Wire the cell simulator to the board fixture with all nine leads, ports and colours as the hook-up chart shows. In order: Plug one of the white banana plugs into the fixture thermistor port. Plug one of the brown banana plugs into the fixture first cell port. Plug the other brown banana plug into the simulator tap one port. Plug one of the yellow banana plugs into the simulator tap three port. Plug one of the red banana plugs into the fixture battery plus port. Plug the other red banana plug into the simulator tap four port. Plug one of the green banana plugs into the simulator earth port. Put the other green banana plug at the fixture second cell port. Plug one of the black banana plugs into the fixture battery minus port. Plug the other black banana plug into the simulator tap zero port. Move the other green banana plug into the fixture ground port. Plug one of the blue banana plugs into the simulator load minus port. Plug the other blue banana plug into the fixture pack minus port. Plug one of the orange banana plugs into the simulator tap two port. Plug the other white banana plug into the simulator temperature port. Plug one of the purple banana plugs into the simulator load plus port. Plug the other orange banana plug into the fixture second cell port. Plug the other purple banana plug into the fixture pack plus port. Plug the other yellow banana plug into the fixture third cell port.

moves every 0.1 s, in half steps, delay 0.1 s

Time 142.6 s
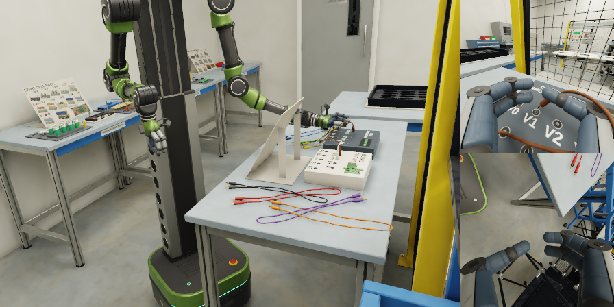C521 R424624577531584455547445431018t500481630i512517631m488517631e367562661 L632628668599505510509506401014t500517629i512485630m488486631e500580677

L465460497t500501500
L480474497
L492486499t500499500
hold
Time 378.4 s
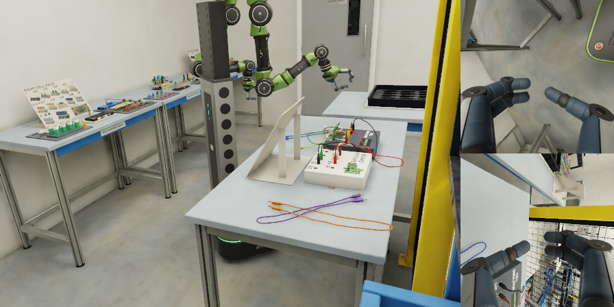C521 R651601737585553491552415493019t500482629i512518631m488517631e538599751 L536641870550584521422554467020t500519630i512482631m488482631e442579831

R413576601501472517500
R401578591500472519500
R391578577499474521500
R383576566497474520500
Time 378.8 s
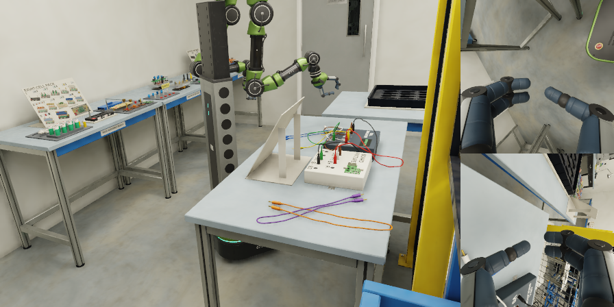C521 R637614756579561504561421502019t500482629i512518631m488517631e523597750 L536641870550584521422554467020t500519630i512482631m488482631e442579831

R376574553497474522500
R371572545497474522500
R364568532494476523500
R362564521494476523500
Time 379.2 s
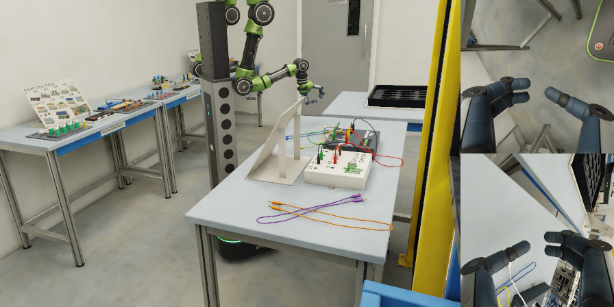C521 R616627767570570514569429513019t500482629i512518631m488517631e506593745 L536641870550584521422554467020t500519630i512482631m488482631e442579831

R362556508492476523500
R367550499493478521500
R384540494494480519500
R406530489495484515500
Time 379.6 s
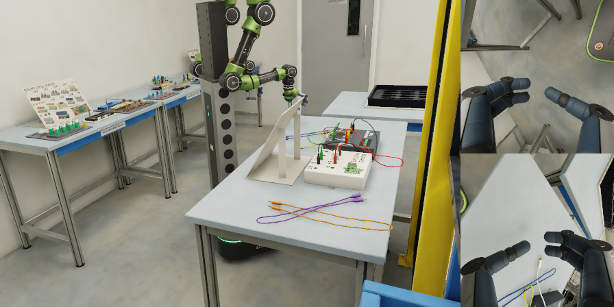C521 R592638770557580520575439526019t500482629i512518631m488517631e492585735 L535641870550584521422554467020t500519630i512482631m488482631e442579831

R443516493497490509500
hold
hold
hold
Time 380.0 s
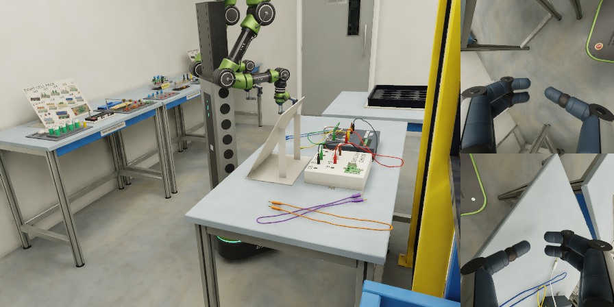C521 R579642768551584521577445533019t500482629i512518631m488517631e485579729 L535641870550584521422554467020t500519630i512482631m488482631e442579831

hold
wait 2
R500502500
hold
hold
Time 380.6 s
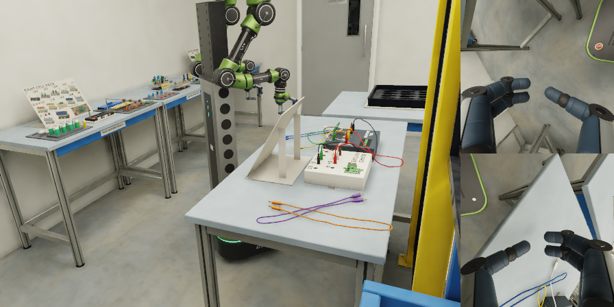C521 R579642768550584521577445533019t500482629i512518631m488517631e485579729 L535641870550584521422554467020t500519630i512482631m488482631e442579831

hold
L500498500
R502490501e501490503 L500490500e500490500
R503476499e501476503 L500476500e500474500
R502462501e501462503 L500464500e500462500
